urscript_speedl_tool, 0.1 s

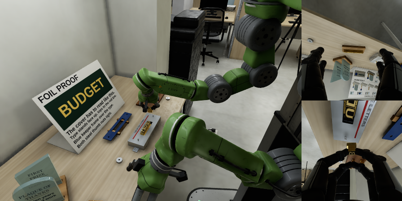R -8 559 764, 8 86 51, -99 0 16, 9, tips 18 -12 146, 18 13 146, -18 5 145, -18 -5 145. L -52 492 263, -47 88 -1, 1 0 -100, 126, tips 18 74 147, 18 -74 147, -18 -74 147, -18 74 147. Base. Camera 1478, -1 57 82, 100 1 0

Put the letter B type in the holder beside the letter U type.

speedl(in_tool([0.120, -0.038, -0.028, 0.26, 0.01, 0.45]), a=5) # right
rq_move(255) # right
set_thumb([0.000, 0.000, 0.000]) # right
set_index([0.000, 0.000, 0.000]) # right
set_middle([0.000, 0.000, 0.000]) # right
set_ring([0.000, 0.000, 0.000]) # right
speedl(in_tool([-0.001, 0.003, 0.003, 0.00, 0.00, 0.00]), a=5) # left
rq_move(0) # left
set_thumb([0.000, 0.000, 0.000]) # left
set_index([0.000, 0.000, 0.000]) # left
set_middle([0.000, 0.000, 0.000]) # left
set_ring([0.000, 0.000, 0.000]) # left
set_base([0.000, 0.000, 0.00])
